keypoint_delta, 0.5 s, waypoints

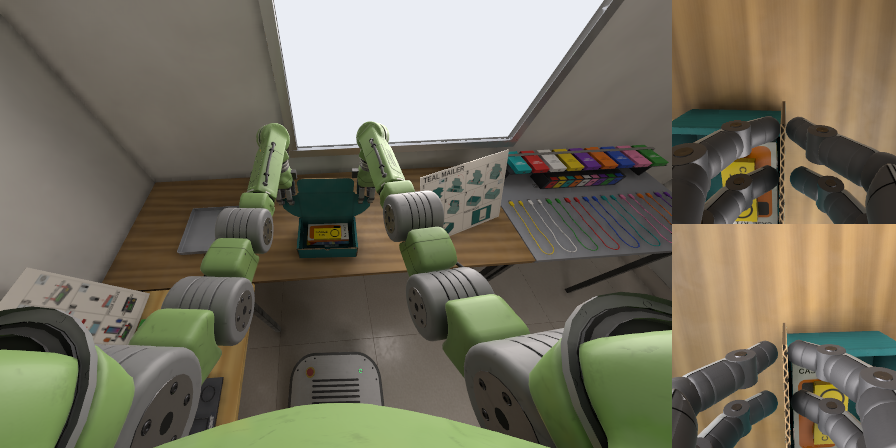R 107 639 568, 0 100 -3, 3 -3 -100, 5, tips 19 -11 146, 18 10 147, -18 12 146, -18 -13 146. L -181 640 560, 0 100 -3, -1 3 100, 3, tips 18 9 147, 18 -10 147, -18 -11 147, -18 12 146. Base. Camera 829, 0 82 57, 100 0 0

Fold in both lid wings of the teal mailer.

R499500493503500495496500504t500501500i500498500m500498500r500507500 L501499493498501495505501504t500495499i500505499m500506499r500494499
